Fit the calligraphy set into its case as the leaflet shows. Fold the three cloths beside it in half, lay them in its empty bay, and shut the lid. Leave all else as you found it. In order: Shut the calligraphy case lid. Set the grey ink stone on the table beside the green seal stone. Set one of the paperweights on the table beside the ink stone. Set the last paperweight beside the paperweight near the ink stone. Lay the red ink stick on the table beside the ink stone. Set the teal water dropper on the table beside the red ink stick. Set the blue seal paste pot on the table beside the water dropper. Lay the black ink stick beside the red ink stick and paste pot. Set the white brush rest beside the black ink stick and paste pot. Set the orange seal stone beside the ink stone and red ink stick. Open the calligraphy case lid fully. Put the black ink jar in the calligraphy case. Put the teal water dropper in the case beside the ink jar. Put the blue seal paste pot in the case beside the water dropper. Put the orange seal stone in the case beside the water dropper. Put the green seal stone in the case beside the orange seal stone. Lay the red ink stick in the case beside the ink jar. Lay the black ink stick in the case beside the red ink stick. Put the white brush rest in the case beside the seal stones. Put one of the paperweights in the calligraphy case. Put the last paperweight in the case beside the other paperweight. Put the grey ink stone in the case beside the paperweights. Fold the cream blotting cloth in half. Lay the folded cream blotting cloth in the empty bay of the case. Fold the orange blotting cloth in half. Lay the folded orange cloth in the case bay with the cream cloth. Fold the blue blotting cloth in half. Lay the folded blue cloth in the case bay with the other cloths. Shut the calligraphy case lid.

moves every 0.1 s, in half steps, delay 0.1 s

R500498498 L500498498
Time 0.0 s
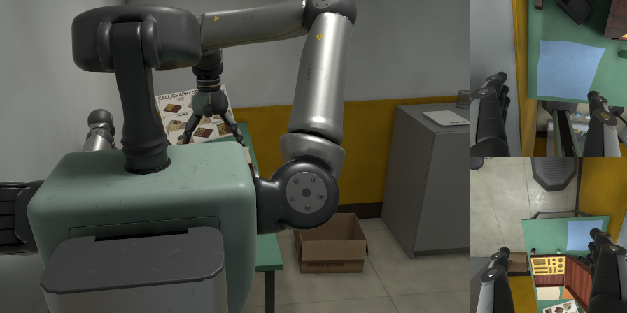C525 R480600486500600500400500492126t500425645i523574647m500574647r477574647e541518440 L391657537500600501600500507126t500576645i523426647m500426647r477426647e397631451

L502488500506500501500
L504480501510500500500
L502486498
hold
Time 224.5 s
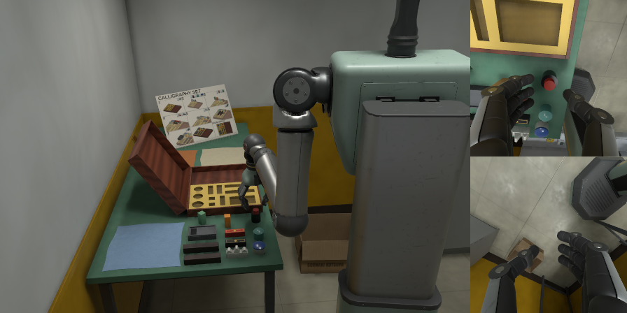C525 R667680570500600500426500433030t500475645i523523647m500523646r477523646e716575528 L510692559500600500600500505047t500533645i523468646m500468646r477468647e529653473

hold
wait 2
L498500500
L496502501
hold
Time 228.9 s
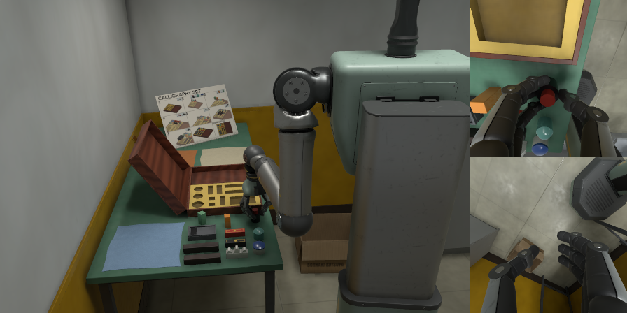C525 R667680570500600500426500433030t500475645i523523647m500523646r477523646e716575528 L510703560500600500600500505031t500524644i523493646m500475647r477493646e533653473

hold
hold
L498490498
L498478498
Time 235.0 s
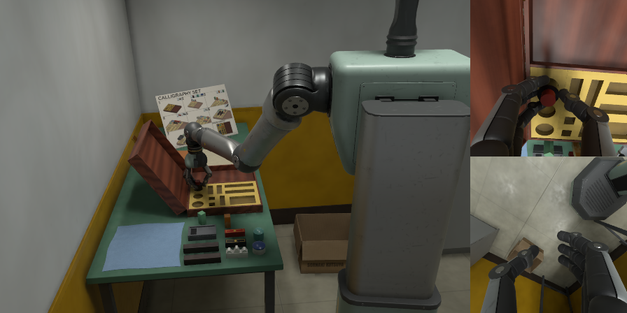C525 R667680571500600500426500433030t500475645i523523647m500523646r477523646e717575528 L453697610500600500600500505033t500526645i523492647m500475647r477492647e504635535

Lt500501500i500498500m500499500r500498500
Li500498500m500499500r500498500
Lt500505500i500494500m500495500r500494500
Lt500508500i500485500m500491500r500488499
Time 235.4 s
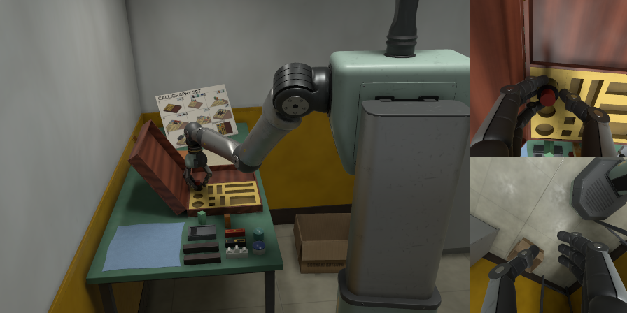C525 R667680571500600500426500433030t500475645i523523647m500523646r477523646e717575528 L453697610500600500600500505037t500527645i523490646m500472647r477490647e504635535

Lt500508500i500483499r500480499
Lt500505500i500481499m500496500r500480499
Lt500502500i500490500r500489500
Lt500499500i500496501m500501500r500497501
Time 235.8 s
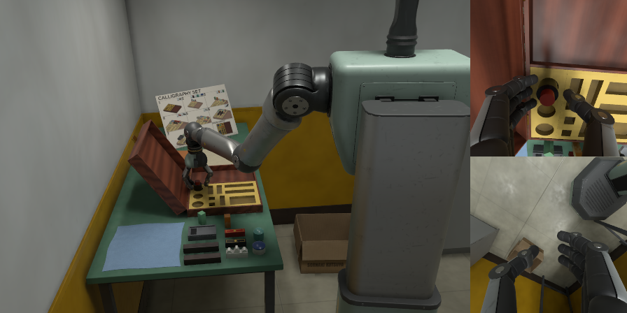C525 R667680571500600500426500433030t500475645i523523647m500523646r477523646e717575528 L453697610500600500600500505051t500534645i523472646m500466647r477471646e504635535

Lt500498500m500502500
Lt500497500m500503500
Lm500503500
Lm500503500
Lm500503500
Lm500502500
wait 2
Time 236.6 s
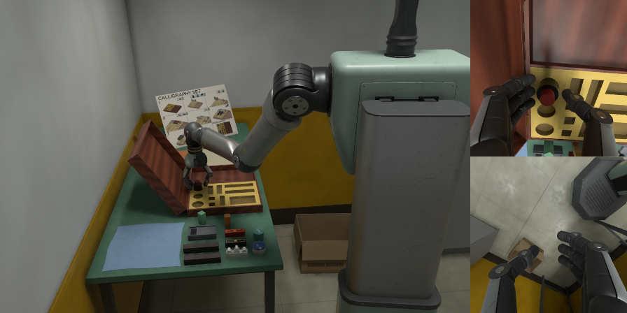C525 R667680571500600500426500433030t500475645i523523647m500523646r477523646e717575528 L453697610500600500600500505044t500531645i523470647m500470647r477470647e504635535

Le504490513
L500496498t500501500i500499500m500499500r500498500
L500488498t500502500i500498500m500498500
L500478498r500498500
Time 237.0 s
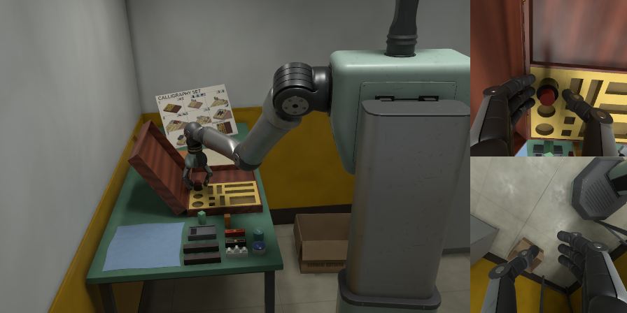C525 R667680571500600500426500433030t500475645i523523647m500523646r477523646e717575528 L453697610500600500600500505044t500532645i523470647m500470647r477470647e504634536

L500466498t500502500
L503460494500502500500i500499500
L510458485500508500500
L519464473500514500500
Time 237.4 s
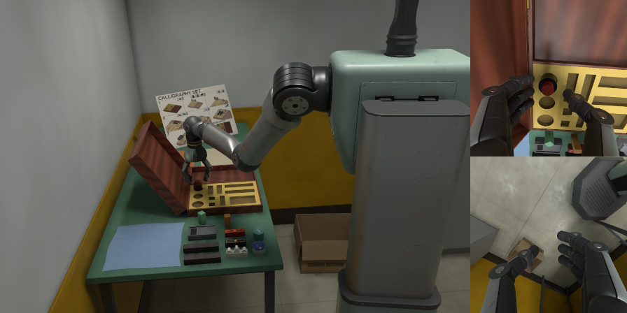C525 R667680571500600500426500433030t500475645i523523647m500523646r477523646e717575528 L453689610500600500600500503047t500533645i523468647m500469647r477469647e504634535

L532478454500524500500
L540492442500532500500
L543498436500534498500
L543498434498536498500e520534440
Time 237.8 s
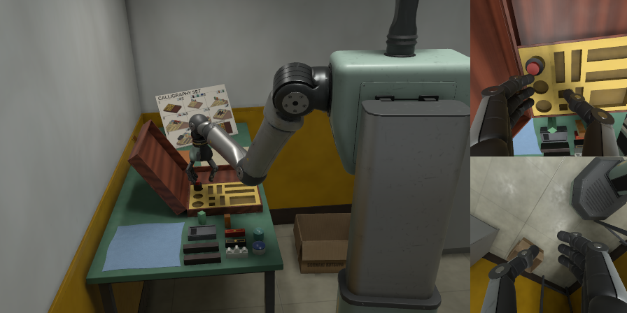C525 R667680570500600500426500433030t500475645i523523647m500523646r477523646e717575528 L461686599499600501599501484047t500533645i523468647m500469647r477469647e507642525

L545498436498536500500
L545500436498536500500
L543500436500536500500
L543500436500536498500
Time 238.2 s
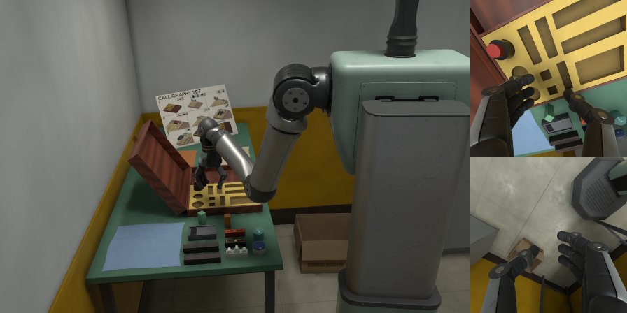C525 R667680571500600500426500433030t500475645i523523647m500523646r477523646e717575528 L472686584499600501589501454047t500533645i523468647m500469647r477469647e514650507

L543498436498534498500
L545498434498536500500
L545500436498536500500
L544502438500536500500
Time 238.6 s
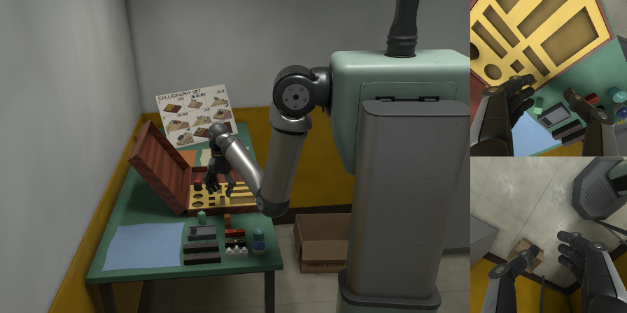C525 R667680571500600500426500433030t500475645i523523647m500523646r477523646e717575528 L480686572499600500575501434047t500533645i523468647m500469647r477469647e520653497

L544504440500536498500
L544508442498536498500
L545510445498536500500
L545510445500536500500
